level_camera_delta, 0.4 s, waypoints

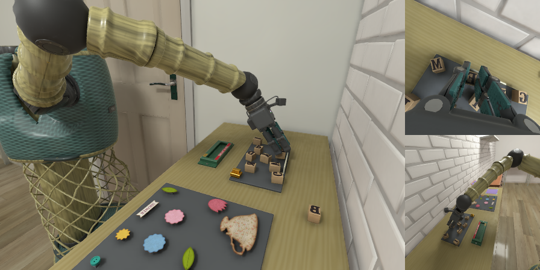R 253 296 627, 55 82 -16, -29 0 -96, 21. Base. Camera 355, -1 38 93, 100 1 0

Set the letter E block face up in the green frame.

R471477516500503500479 B500500500
